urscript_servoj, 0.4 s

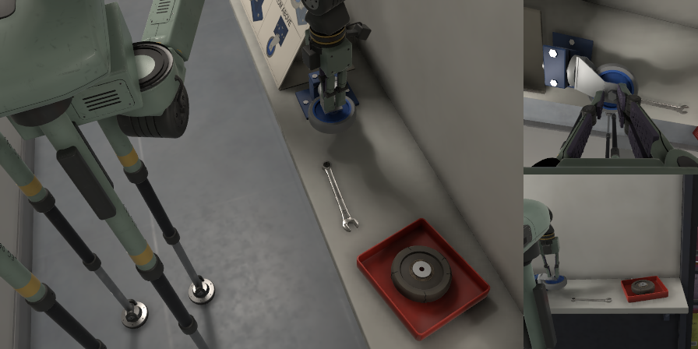R joints -66 110 69 127 62 93 -77, 568 -24 114, 0 0 -100, 19 -98 0, 21. Torso joints 619. Camera 333 -761 863, 5 62 -78, 96 -25 -13
servoj([-1.1474, 1.9248, 1.2124, 2.2210, 1.0778, 1.6239, -1.3427])
rq_move(210)
set_torso([0.619])

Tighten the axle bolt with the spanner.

servoj([-1.1518, 1.9340, 1.2163, 2.2211, 1.0711, 1.6159, -2.2427])
